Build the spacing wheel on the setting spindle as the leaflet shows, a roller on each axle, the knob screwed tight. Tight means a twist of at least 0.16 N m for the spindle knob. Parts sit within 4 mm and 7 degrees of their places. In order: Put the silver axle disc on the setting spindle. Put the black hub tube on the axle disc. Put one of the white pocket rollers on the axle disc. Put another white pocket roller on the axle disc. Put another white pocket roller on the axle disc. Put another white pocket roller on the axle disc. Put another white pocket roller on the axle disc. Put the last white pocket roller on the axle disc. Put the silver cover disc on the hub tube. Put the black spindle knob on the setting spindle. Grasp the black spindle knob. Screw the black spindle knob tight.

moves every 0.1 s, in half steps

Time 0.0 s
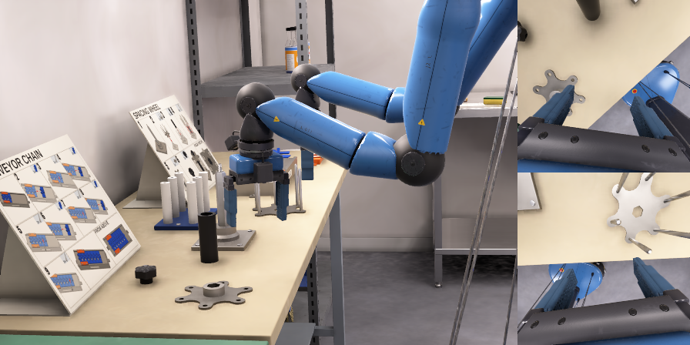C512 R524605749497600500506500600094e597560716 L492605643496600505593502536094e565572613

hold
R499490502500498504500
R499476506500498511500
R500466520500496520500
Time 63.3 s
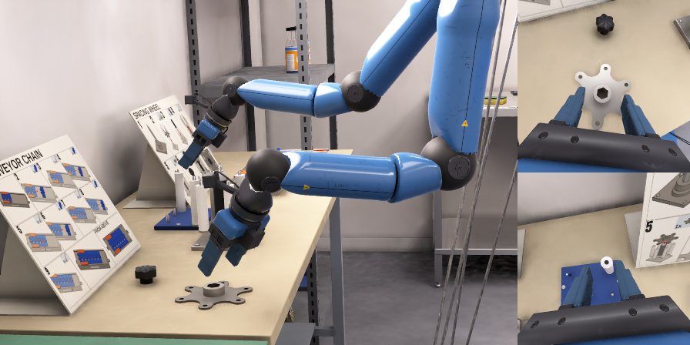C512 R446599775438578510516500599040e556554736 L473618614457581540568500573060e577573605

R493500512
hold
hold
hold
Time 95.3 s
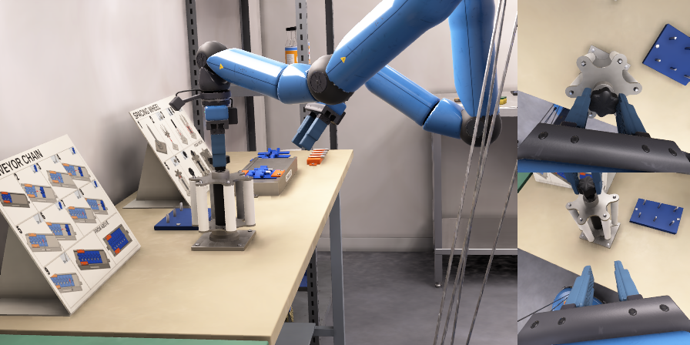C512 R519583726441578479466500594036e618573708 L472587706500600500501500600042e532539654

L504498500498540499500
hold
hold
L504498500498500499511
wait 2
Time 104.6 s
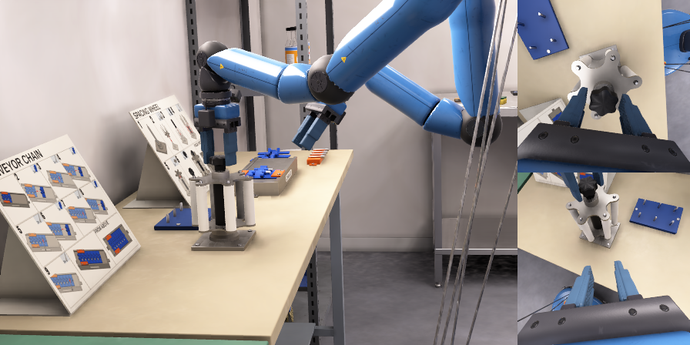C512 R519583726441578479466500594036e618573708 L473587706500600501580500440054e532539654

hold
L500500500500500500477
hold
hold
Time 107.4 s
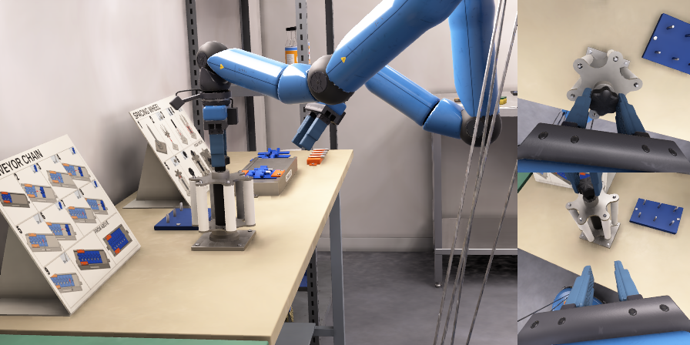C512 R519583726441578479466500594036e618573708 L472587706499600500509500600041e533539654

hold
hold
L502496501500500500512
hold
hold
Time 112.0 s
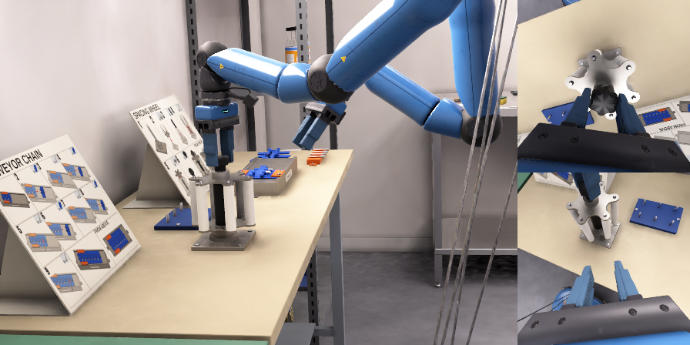C512 R519583726441578479466500594036e618573708 L473587706500600500430500428042e532539654

L499498502500608500500
L501498503500610500500
L501498503500610500500
L501498503500610500500
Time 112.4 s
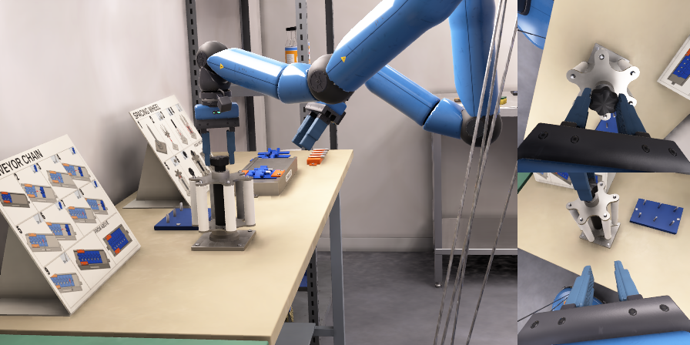C512 R519583726441578479466500594036e618573708 L472587706500600500400500504042e532539654

L501498503500610500500
L502498501501610498500
L502498501501610498500
L502498501500610500500
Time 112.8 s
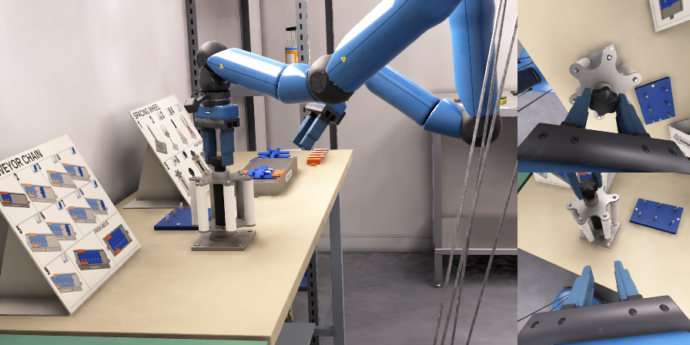C512 R519583726441578479466500594036e618573708 L472587706500600500436500577042e532539654

L504498502500610500500
L504498502500608500500
L504498502498602499500
L504498502498564499500
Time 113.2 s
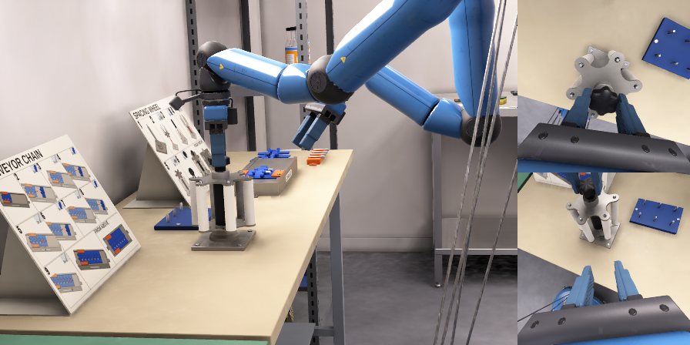C512 R519583726441578479466500594036e618573708 L472587706500600500507500600042e532539654

hold
hold
hold
L503498499500500500511
hold
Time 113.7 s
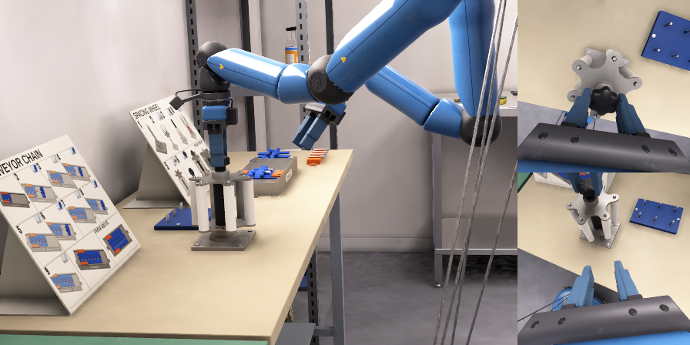C512 R519583726441578479466500594036e618573708 L472587706499600501511500599042e533539654

hold
hold
hold
L502498501
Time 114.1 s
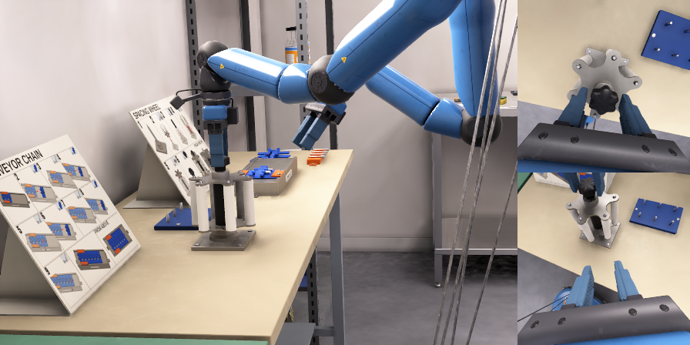C512 R519583726441578479466500594036e618573708 L473587706500600500511500599053e533539654

L500498500498474499500
L500500500500430500500
L500500500500400500500
L501500498500392500500
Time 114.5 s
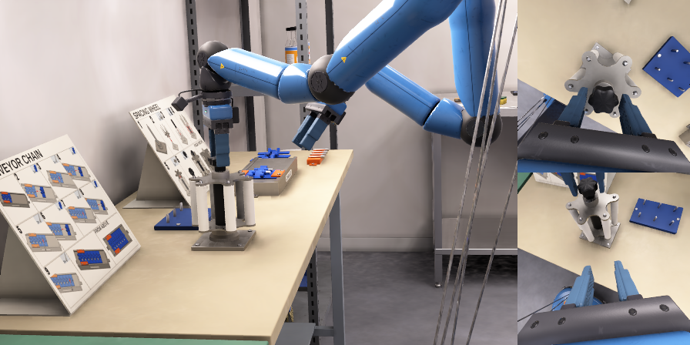C512 R519583726441578479466500594036e618573708 L473587707500600500466500594053e532539654

L500498500500392500500
L500500500500390500500
L500498500500390500500
L501500498500392500500
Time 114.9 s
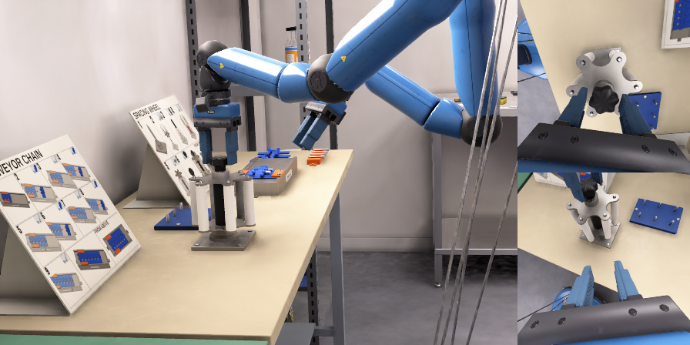C512 R519583726441578479466500594036e618573708 L473587707500600500407500538053e532538654

L501500498500392500500
L500500500500390500500
L500500500500390500500
L500500500500390500500
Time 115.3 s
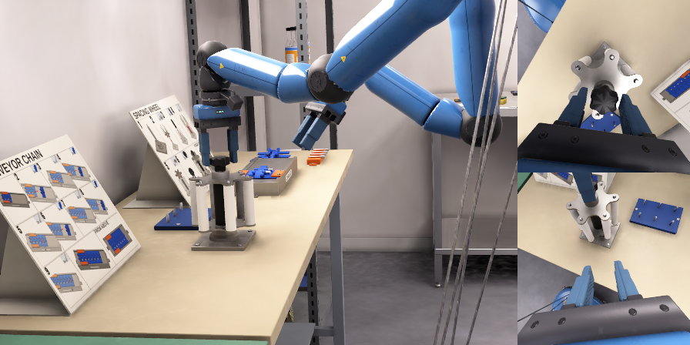C512 R519583726441578479466500594036e618573708 L473587706500600500410500457053e532539654

L502500501500392500500
L502498501500392500500
L500498500500390500500
L500500500500390500500
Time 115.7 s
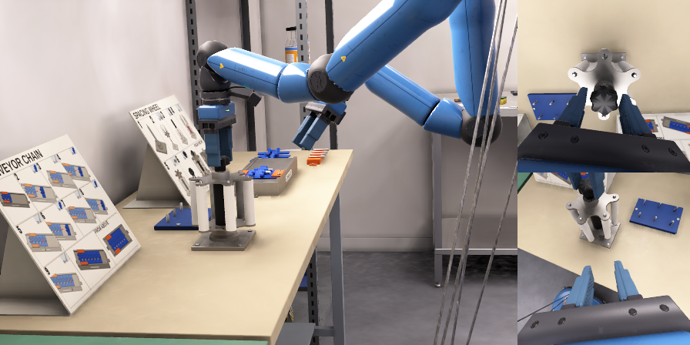C512 R519583726441578479466500594036e618573708 L473587707500600500472500404053e532538654

L500500500500390500500
L501500498500390500500
L501498498500392500500
L500500500500392500500
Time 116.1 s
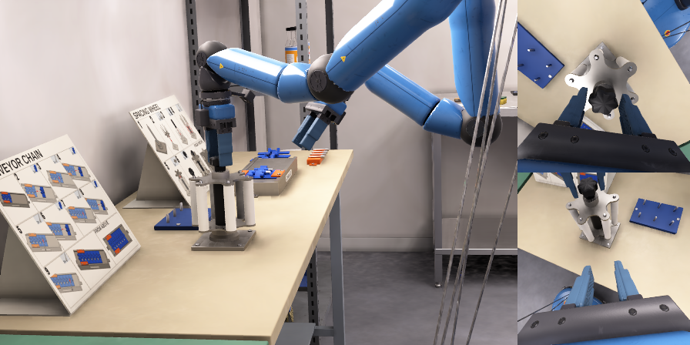C512 R519583726441578479466500594036e618573708 L473587706500600500552500415053e532539654

L500500500502416501500
L500498500500460500500
L500498500500490500500
hold
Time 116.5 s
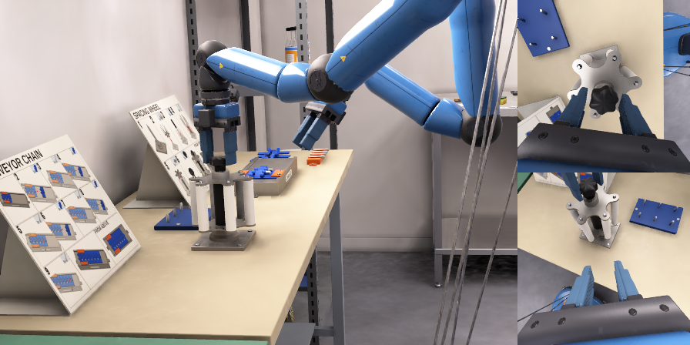C512 R519583726441578479466500594036e618573708 L472587707500600500581500441053e532538654

L503502499500500500477
L500500500
hold
L500498500
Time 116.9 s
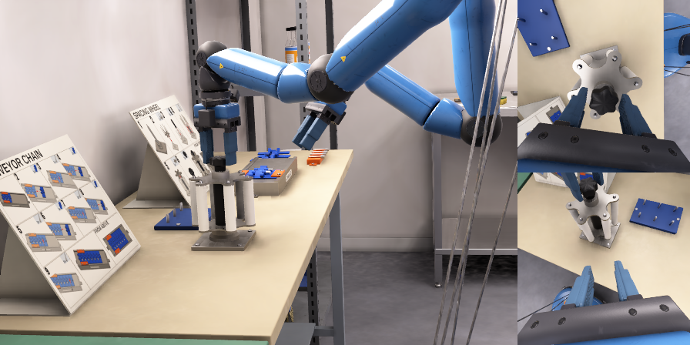C512 R519583726441578479466500594036e618573708 L473587707500600500581500441053e532538654

hold
hold
L500500500500524500500
L500500500500564500500
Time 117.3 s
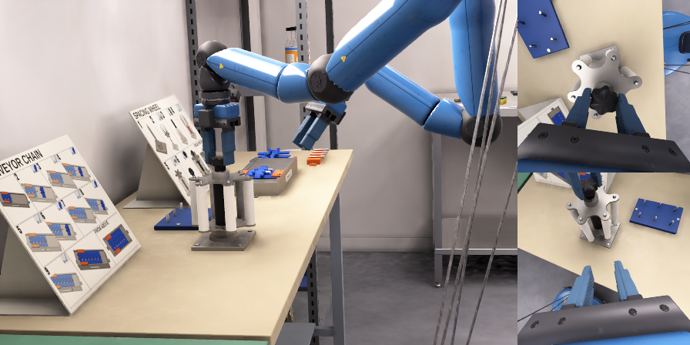C512 R519583726441578479466500594036e618573708 L473587707500600500576500435042e532539654

L500500500500590500500
L500500500500598500500
L500500500500598500500
L500500500500598500500
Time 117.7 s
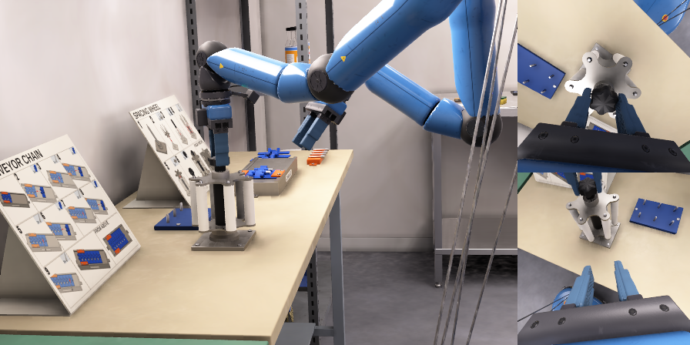C512 R519583726441578479466500594036e618573708 L473587706500600500515500401042e532538654

L500500500500598500500
L500500500500600500500
L500500500500600500500
L500500500500598500500
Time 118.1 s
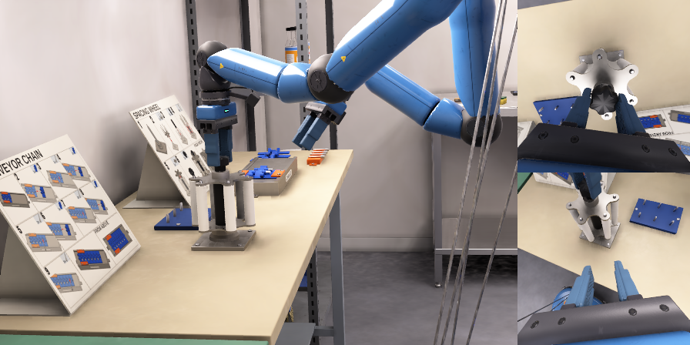C512 R519583726441578479466500594036e618573708 L473587706500600500443500418042e532538654

L502500501500598500500
L502498501501600498500
L502498501501600498500
L502498501501598498500
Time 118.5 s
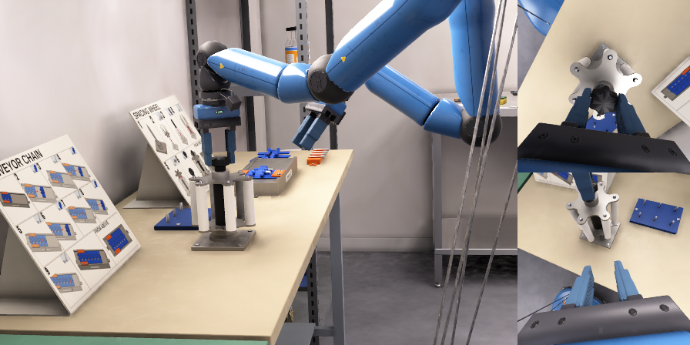C512 R519583726441578479466500594036e618573708 L473587706500600499402500480042e532539654

L502498501501598498500
L502498501501598498500
L502498501501598498500
L502498501501600498500
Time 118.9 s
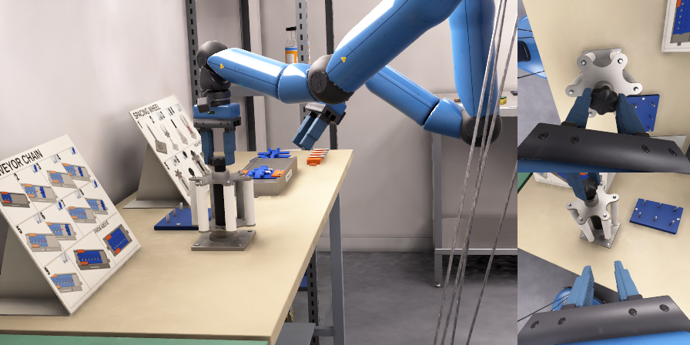C512 R519583726441578479466500594036e618573708 L472587706499600500415500552042e532539654

L502498501501600498500
L502498501500598500500
L502498501498590499500
L502498501498576499500
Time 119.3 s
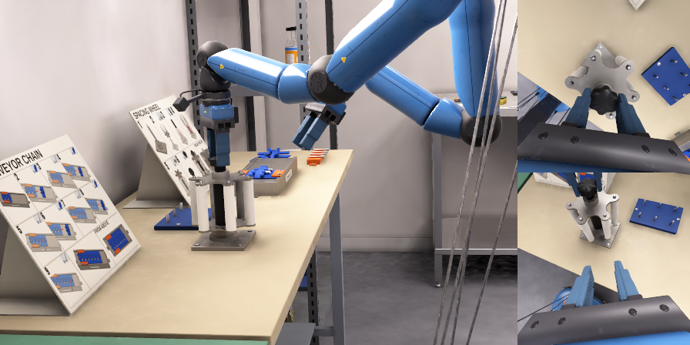C512 R519583726441578479466500594036e618573708 L472587706499600500471500596042e532539654

L502498501500562500500
L502498501500548500500
L502498501500532500500
L500498500500514500500
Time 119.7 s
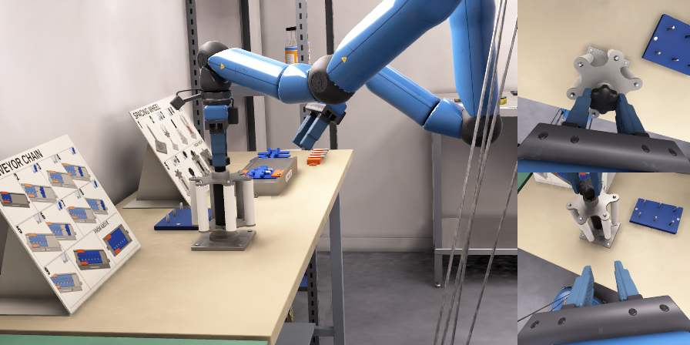C512 R519583726441578479466500594036e618573708 L473587706500600500507500600041e533539654

hold
hold
L500498500500502500513
hold
hold
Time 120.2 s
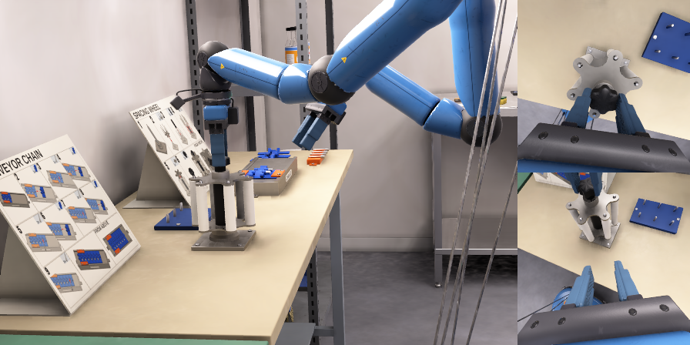C512 R519583726441578479466500594036e618573708 L473587706500600500508500600049e533539654

hold
L501490498500502500500
L503474497
L511464490506500507500
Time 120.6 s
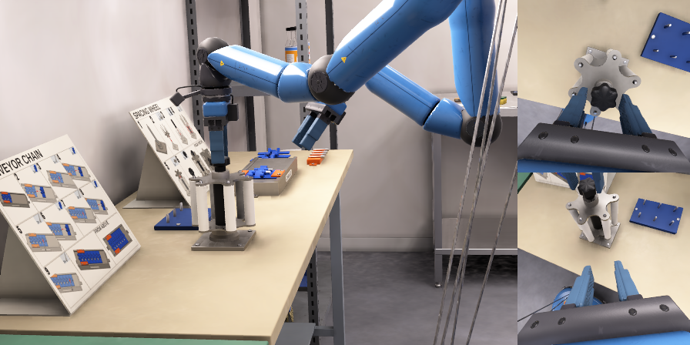C512 R519583726441578479466500594036e618573708 L473584706499600500509500600054e533539654

L524464480514500517500
L535472469519500521500
L539476465521500522500
L539480465521500522500
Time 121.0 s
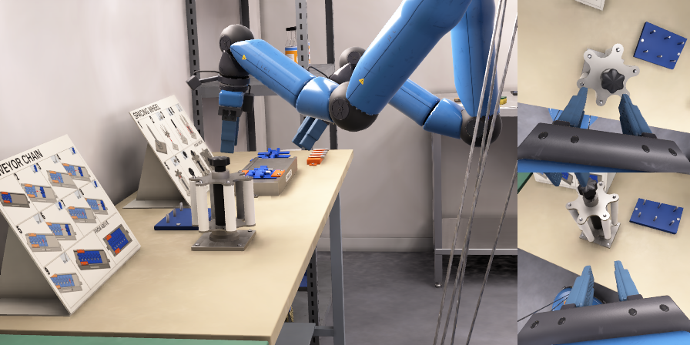C512 R519583726441578478465500594036e618573708 L479577701484598514510488599054e543553645

L539482465520500524500
L538482468518500523500
L534482471517500521500
L528484475515500515500
